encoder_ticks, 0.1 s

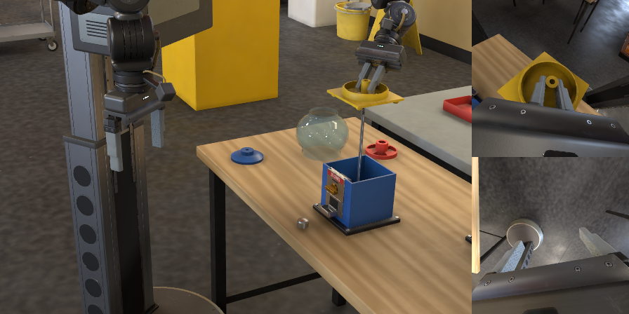R joints -30 118 17 121 -64 12 136, 384 -488 387, 0 0 -100, 0 -100 0, 110. L joints 92 41 -112 88 -28 37 -123, 571 156 350, -6 -78 -62, -100 8 0, 20. Torso joints 873. Camera 1130 -1421 909, -46 79 -41, 86 50 0
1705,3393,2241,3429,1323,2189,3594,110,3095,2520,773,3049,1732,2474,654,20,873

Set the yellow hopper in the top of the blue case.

1705,3393,2241,3430,1323,2189,3594,110,3089,2519,772,3048,1735,2471,651,1,873
